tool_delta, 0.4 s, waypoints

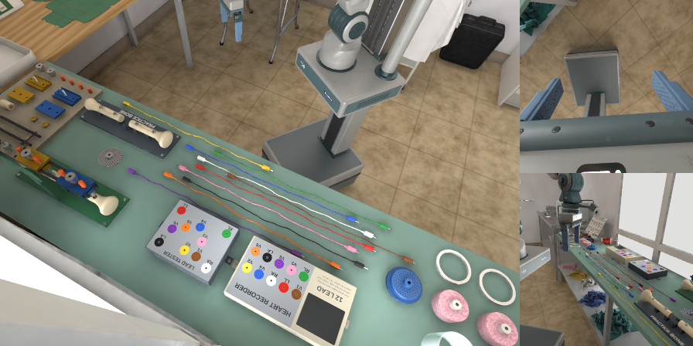R -70 632 962, 0 100 0, -44 0 90, 110. Base. Camera 958, 4 86 51, 100 -5 0

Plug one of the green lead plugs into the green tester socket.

R502499500500500500500 B539503585
